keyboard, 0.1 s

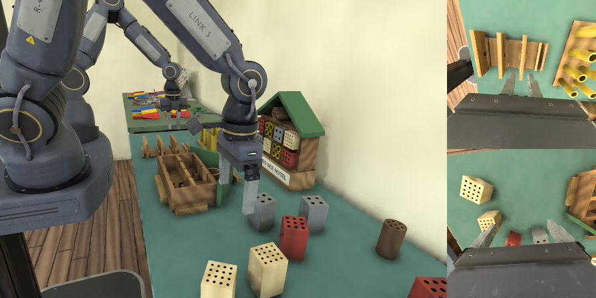R 35 264 456, 0 100 0, -37 0 93, 110. L -199 293 1039, 0 100 0, 93 0 37, 25. Base. Camera 1201, 2 35 94, 100 -4 0

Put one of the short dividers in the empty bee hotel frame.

L> a1 f5 w1
